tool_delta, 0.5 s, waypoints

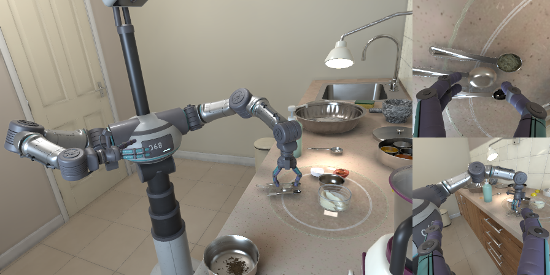R -217 277 703, 81 7 58, 58 4 -81, 83, tips 0 -50 96, 8 49 97, -8 49 97. L 197 477 759, -2 100 0, 97 2 -22, 44, tips 0 28 96, 8 -27 97, -8 -27 97. Camera 509, -4 36 93, 99 12 0

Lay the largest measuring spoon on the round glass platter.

R500500500 L499501513501500500501t500500500i500499500m500499500
